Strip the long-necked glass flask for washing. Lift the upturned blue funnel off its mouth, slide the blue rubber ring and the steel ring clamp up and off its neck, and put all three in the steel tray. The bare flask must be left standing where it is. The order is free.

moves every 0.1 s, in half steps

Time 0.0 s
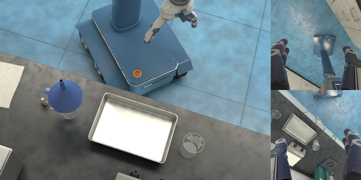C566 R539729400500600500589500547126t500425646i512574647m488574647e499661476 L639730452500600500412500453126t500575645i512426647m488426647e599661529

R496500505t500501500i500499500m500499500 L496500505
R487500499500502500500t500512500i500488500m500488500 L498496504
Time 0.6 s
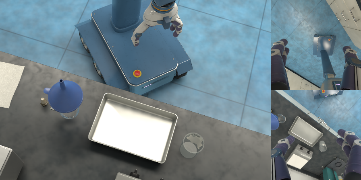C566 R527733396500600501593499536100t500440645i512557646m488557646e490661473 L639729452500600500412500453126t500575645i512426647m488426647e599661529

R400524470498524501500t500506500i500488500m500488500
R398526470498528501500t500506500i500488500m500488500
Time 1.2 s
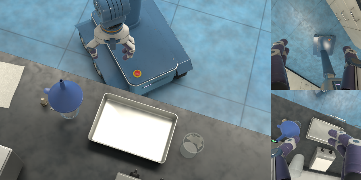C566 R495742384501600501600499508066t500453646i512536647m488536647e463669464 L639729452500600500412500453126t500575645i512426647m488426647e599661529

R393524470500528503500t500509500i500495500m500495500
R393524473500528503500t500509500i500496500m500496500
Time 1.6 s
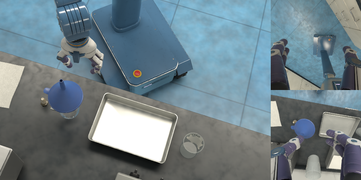C566 R474748377501600500599499488052t500463646i512532647m488532647e448679459 L639729452500600500412500453126t500575645i512426647m488426647e599661529

R405522477500524503500t500505500i500499500m500499500
R422516484500520503500t500505499i500496499m500496499
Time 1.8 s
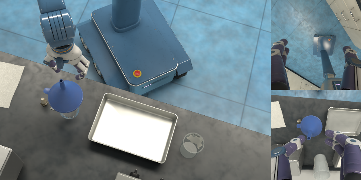C566 R465750374501600500598499480046t500466645i512530646m488530646e444684457 L639729452500600500412500453126t500575645i512426647m488426647e599661529

R443512492500516503500t500514497i500491498m500491498
R466506500t500501500i500501500m500501500
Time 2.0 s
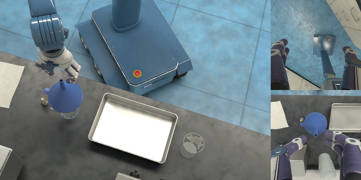C566 R460752372501600500597499475035t500473644i512525645m488525645e442687456 L639729452500600500412500453126t500575645i512426647m488426647e599661529

R483500507500504503500
hold
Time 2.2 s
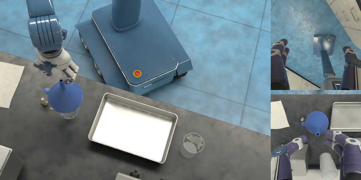C566 R459752372500600500597500475042t500469645i512529646m488529646e441687456 L639729452500600500412500453126t500575645i512426647m488426647e599661529

hold
hold
R494498509
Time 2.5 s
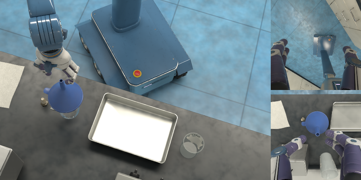C566 R459752372500600500597500475045t500468645i512530646m488530646e441687456 L639729452500600500412500453126t500575645i512426647m488426647e599661529

R494502509t500504500i500496500m500496500
R496514508
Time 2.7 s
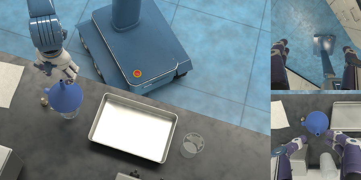C566 R459752372500600500597500475042t500470645i512529646m488529646e441687456 L639729452500600500412500453126t500575645i512426647m488426647e599661529

R497528507t500504500i500496500m500496500
R496542508t500504500i500496500m500496500
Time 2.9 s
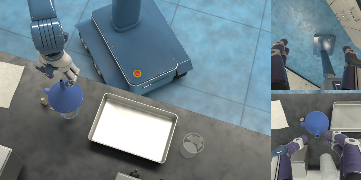C566 R460756371500600500597500475037t500472645i512526646m488526646e441688455 L639729452500600500412500453126t500575645i512426647m488426647e599661529

R494548509t500504500i500496500m500496500
R495540511t500504500i500496500m500496500
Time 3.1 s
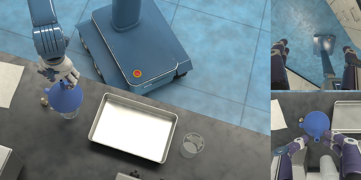C566 R460762371500600500597500475032t500475645i512524646m488524646e440690454 L639729452500600500412500453126t500575645i512426647m488426647e599661529

R495528511t500504500i500496500m500496500
R494512512t500504500i500496500m500496500
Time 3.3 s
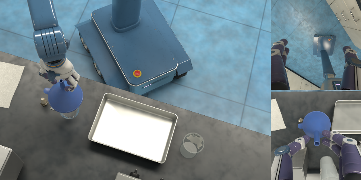C566 R460764371500600500597500475027t500477645i512522646m488522646e440691454 L639729452500600500412500453126t500575645i512426647m488426647e599661529

R494502512t500504500i500496500m500496500
Rt500504500i500496500m500496500
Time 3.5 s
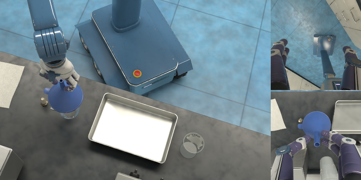C566 R460764371500600500597500475023t500480645i512519646m488519646e439691454 L639729452500600500412500453126t500575645i512426647m488426647e599661529

Rt500504500i500496500m500496500
Rt500504500i500496500m500496500
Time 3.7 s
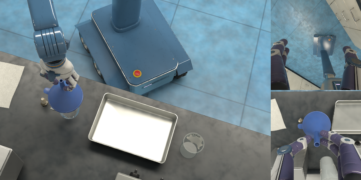C566 R460764371500600500597500475018t500482645i512517646m488517646e439691454 L639729452500600500412500453126t500575645i512426647m488426647e599661529

Rt500504500i500496500m500496500
Rt500504500i500496500m500496500
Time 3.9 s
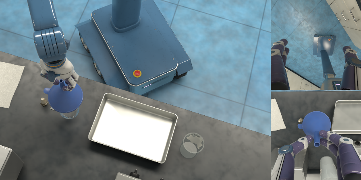C566 R460764371500600500597500475013t500484645i512515646m488515646e439691454 L639729452500600500412500453126t500575645i512426647m488426647e599661529

Rt500504500i500496500m500496500
Rt500504500i500496500m500496500
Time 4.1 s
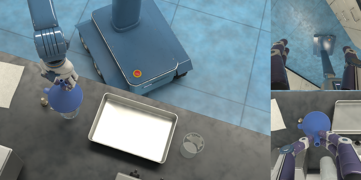C566 R460764371500600500597500475010t500486645i512513646m488513646e439691454 L639729452500600500412500453126t500575645i512426647m488426647e599661529

Rt500499500i500496500m500499500
Rt500501500i500499500
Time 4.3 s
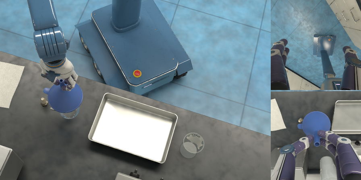C566 R460764371500600500597500475010t500485646i512512647m488513647e439691454 L639729452500600500412500453126t500575645i512426647m488426647e599661529

Rt500505498i500498499m500497499
R492498513t500510496i500496498m500494498
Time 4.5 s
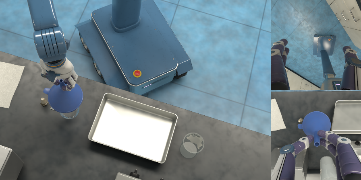C566 R460764371500600500597500475008t500487645i512512646m488513646e439691454 L639729452500600500412500453126t500575645i512426647m488426647e599661529

Rt500508497m500495498
Ri500495498m500494498
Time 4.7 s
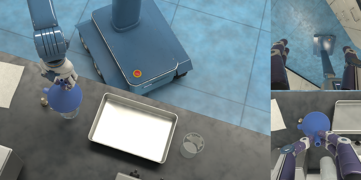C566 R460764372500600500597500475007t500488645i512512646m488512646e439691454 L639729452500600500412500453126t500575645i512426647m488426647e599661529

hold
hold
R494482512
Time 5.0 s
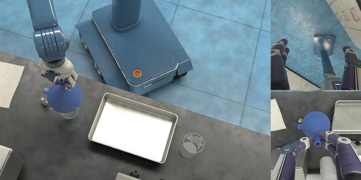C566 R460764372500600500597500475007t500488645i512512646m488512646e439691454 L639729452500600500412500453126t500575645i512426647m488426647e599661529

R494466512
R495446511
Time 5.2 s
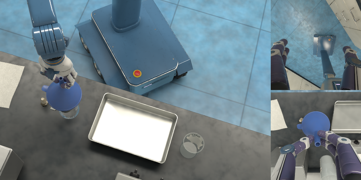C566 R460760372500600500597500475007t500488645i512512646m488512646e439690455 L639729452500600500412500453126t500575645i512426647m488426647e599661529

R495436511t500507497i500494498m500494498
R494430509
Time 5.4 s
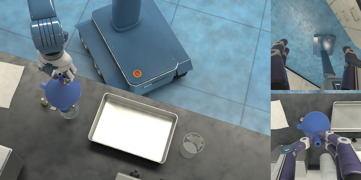C566 R460753372500600500597500475007t500488645i512511646m488512646e441688456 L639729452500600500412500453126t500575645i512426647m488426647e599661529

R494434509
R497450510t500508497
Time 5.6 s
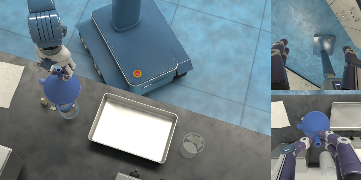C566 R460746372500600500597500475007t500488645i512511646m488512646e443685456 L639729452500600500412500453126t500575645i512426647m488426647e599661529

R495466511
R494482509
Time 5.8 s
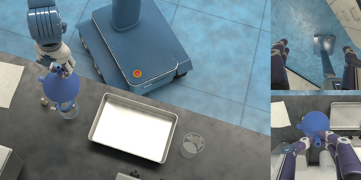C566 R460743372500600500597500475007t500488645i512511646m488512646e444684457 L639729452500600500412500453126t500575645i512426647m488426647e599661529

hold
hold
hold
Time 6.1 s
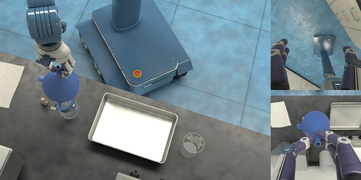C566 R460743372500600500597500475007t500488645i512511646m488512646e445684457 L639729452500600500412500453126t500575645i512426647m488426647e599661529

R513500505500508500500
R533500501500514500500
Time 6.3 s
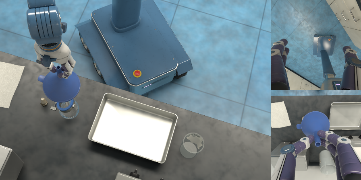C566 R461743371500600500596500473007t500488645i512511646m488512646e446684456 L639729452500600500412500453126t500575645i512426647m488426647e599661529

R558498496500522500500
R575500491500530500500
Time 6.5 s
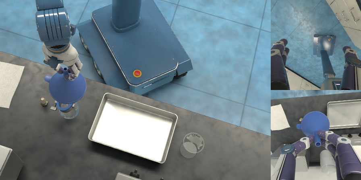C566 R467743370500600500594500466007t500488645i512511646m488512646e451682455 L639729452500600500412500453126t500575645i512426647m488426647e599661529

R582510488500534500500m500493497
R582520488500536497500t500509497i500493497m500492497
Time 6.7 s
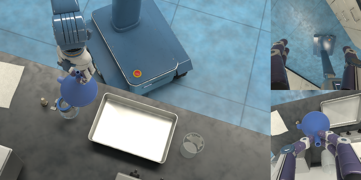C566 R476744368499600500589501455007t500488645i512511646m488512646e458680452 L639729452500600500412500453126t500575645i512426647m488426647e599661529

R574536490499536498500
R561552493499536498500t500509496m500492497
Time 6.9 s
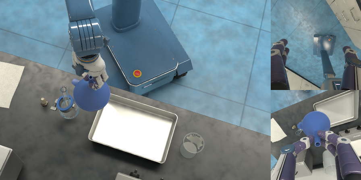C566 R485747366499600500583501444006t500488645i512511646m488512646e465680449 L639730452500600500412500453126t500575645i512426647m488426647e599661529

R549570497498538497500i500493497
R542584497498538497500
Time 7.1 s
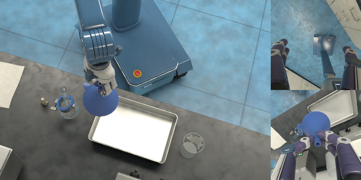C566 R491755365500600500574500433006t500488645i512511646m488512646e469681447 L639729452500600500412500453126t500575645i512426647m488426647e599661529

R535590497496536498500
R533596499496536498500
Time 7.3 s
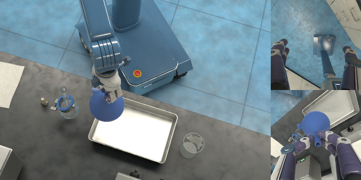C566 R495764364500600499565499424006t500488645i512511646m488512646e472684444 L639729452500600500412500453126t500575645i512426647m488426647e599661529

R530594498498534497500
R524594500498530497500
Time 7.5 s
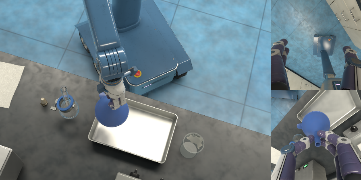C566 R499775363501600499555498416006t500488645i512511646m488512646e475687441 L639729452500600500412500453126t500575645i512426647m488426647e599661529

R516594501497522500500
R505586504497512500500
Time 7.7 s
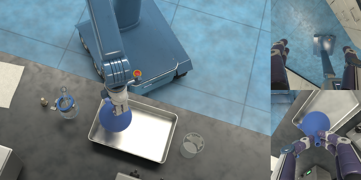C566 R502785362501600498547498412006t500488645i512511646m488512646e478691438 L639729452500600500412500453126t500575645i512426647m488426647e599661529

R499568506
R493548505
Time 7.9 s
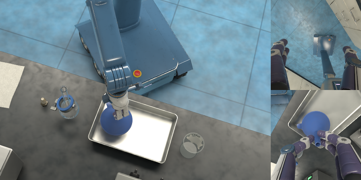C566 R503793362501600498546498411006t500488645i512511646m488512646e479694436 L639730452500600500412500453126t500575645i512426647m488426647e599661529

R493534505
R493522507
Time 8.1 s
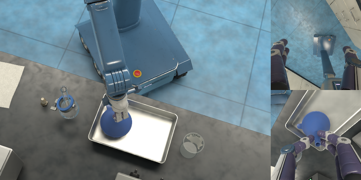C566 R502798362501600497546497411006t500488645i512511646m488512646e480696435 L639729452500600500412500453126t500575645i512426647m488426647e599661529

R495510506
hold
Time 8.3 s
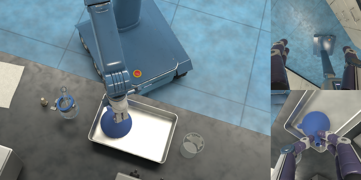C566 R502799362501600497546497411006t500488645i512511646m488512646e480697434 L639729452500600500412500453126t500575645i512426647m488426647e599661529

hold
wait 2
Rt500506497i500495498m500494497
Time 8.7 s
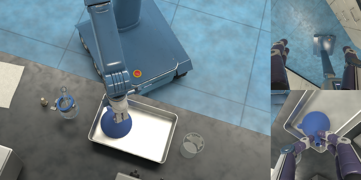C566 R502799362501600497546497411006t500488645i512511646m488512646e480697434 L639729452500600500412500453126t500575645i512426647m488426647e599661529

R495490506t500502499i500498499m500498499
R495474506t500499500i500501500m500501500
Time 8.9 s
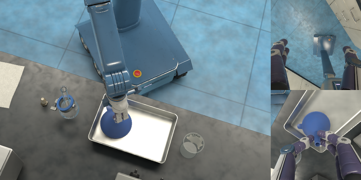C566 R503799362501600497546497411007t500488645i512511646m488512646e480696435 L639729452500600500412500453126t500575645i512426647m488426647e599661529

R492456506500502500500t500497500i500503500m500503500
R483430507501506492500t500495500i500505500m500505500
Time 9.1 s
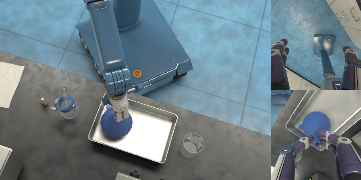C566 R502795362501600497546497411010t500486645i512513646m488514646e479694436 L639730452500600500412500453126t500575645i512426647m488426647e599661529

R471416508502510486500t500482500i500518500m500518500
R442420514504514478500t500473500i500526500m500526500
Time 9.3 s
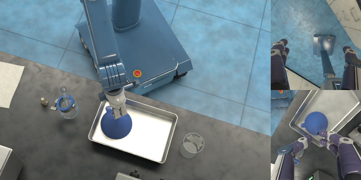C566 R501786362507600498543495410021t500480645i512518646m488519646e474691438 L639730452500600500412500453126t500575645i512426647m488426647e599661529

R413438520506516471500t500466500i500531501m500534500
R393460522508518470500t500466500i500534500m500534500
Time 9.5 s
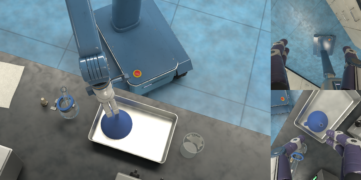C566 R493779364518598499537492407060t500460646i512537647m488538647e461690442 L639730453500600500412500453126t500575645i512426647m488426647e599661529

R384476523508518470500t500477500i500526500m500525500
R379484527508518470500t500486499i500517499m500515499
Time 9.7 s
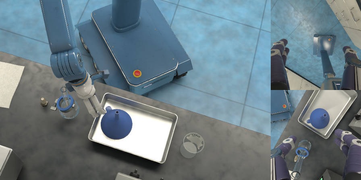C566 R482776365530595500530490405099t500441646i512556647m488558647e448694446 L639729452500600500412500453126t500575645i512426647m488426647e599661529

R380484528508518473500t500492499i500508499
R382484530508518473500
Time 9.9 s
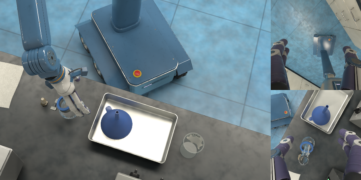C566 R471775367540592500523489403110t500436645i512563647m488563647e436701450 L639729452500600500412500453126t500575645i512426647m488426647e599661529

R384488533508518470500
R398510533508520470500t500500501m500501500
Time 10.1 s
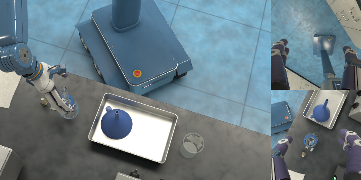C566 R460774369550586499516489402113t500434645i512564647m488564646e428708453 L639729452500600500412500453126t500575645i512426647m488426647e599661529

R417534532506520471500t500501500
R446556528507520475500
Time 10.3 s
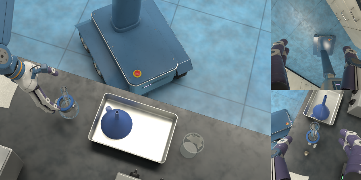C566 R451778370560580497508490401113t500434646i512564647m488564646e423716455 L639729452500600500412500453126t500575645i512426647m488426647e599661529

R471568525505518479500
R489560522504514485500
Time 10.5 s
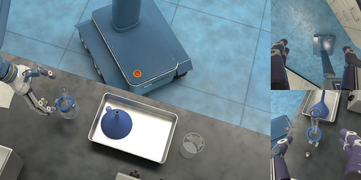C566 R448785371566575494501492400113t500435645i512564647m488565646e422722455 L639729452500600500412500453126t500575645i512426647m488426647e599661529

R495538521503510490500
R499514520
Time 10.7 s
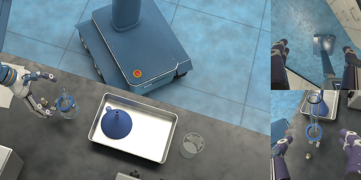C566 R448791371569572493497494400113t500435645i512564647m488565646e422723454 L639729452500600500412500453126t500575645i512426647m488426647e599661529

R499498520
hold
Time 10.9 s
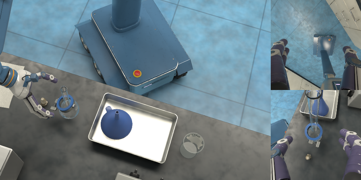C566 R448792371569572493496494400113t500435645i512564647m488565646e422724454 L639729452500600500412500453126t500575645i512426647m488426647e599661529

hold
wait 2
R499488520
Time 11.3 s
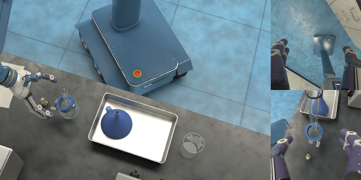C566 R448792371569572493496494400113t500435645i512564647m488565646e422724454 L639729452500600500412500453126t500575645i512426647m488426647e599661529

R502488520
hold
